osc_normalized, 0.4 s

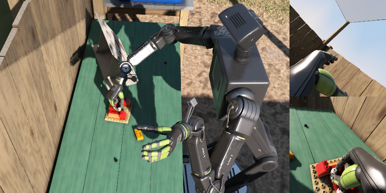R 544 -161 48, -19 28 -94, 79 61 3, 2, tips 17 33 124, 16 57 125, 6 45 63, -10 43 56, -22 42 51. L 433 445 623, 98 9 16, 14 -92 -35, 96, tips 15 12 123, 21 -106 124, 4 -106 125, -13 -107 122, -28 -104 102. Base. Camera 457 1074 1512, -3 -67 -74, -100 3 2

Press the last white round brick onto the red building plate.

[0.003, 0.004, 0.015, 0.006, 0.021, -0.001, 1.00, 0.000, 0.000, 0.000, 0.000, 0.000, 0.000, 0.000, 0.000, 0.000, 0.000, 0.000, 0.000, 0.000, 0.000, 0.000, 0.000, 0.000, 0.000, 0.000, 0.000, 0.000, -1.00, 0.000, 0.000, 0.000, 0.000, 0.000, 0.000, 0.000, 0.000, 0.000, 0.000, 0.000, 0.000, 0.000, 0.000, 0.000, 0.000, 0.000, 0.000]
